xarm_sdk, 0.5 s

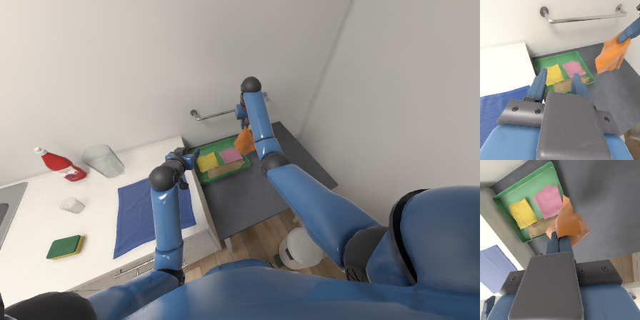R 726 -144 1098, 19 7 -98, 2 -100 -6, 6. L 574 114 1121, 85 -22 -48, -25 -97 -1, 50. Base. Head -10 52. Camera 104 -13 1631, 60 -11 -79, -17 -98 0
right.set_servo_cartesian([725.8, -144.3, 1098.5, -176.3, -10.8, 0.3])
right.set_gripper_position(56)
left.set_servo_cartesian([574.4, 114.3, 1121.5, -178.7, -61.1, -15.8])
left.set_gripper_position(451)
base.move(0.0, 0.0, 0.0)
head.move(-10.1, 52.1)

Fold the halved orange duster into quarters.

right.set_servo_cartesian([724.8, -167.0, 1104.1, -179.7, -8.6, 18.9])
right.set_gripper_position(50)
left.set_servo_cartesian([592.1, 79.6, 1114.0, -178.3, -59.8, -24.8])
base.move(-0.2, -0.1, 0.0)
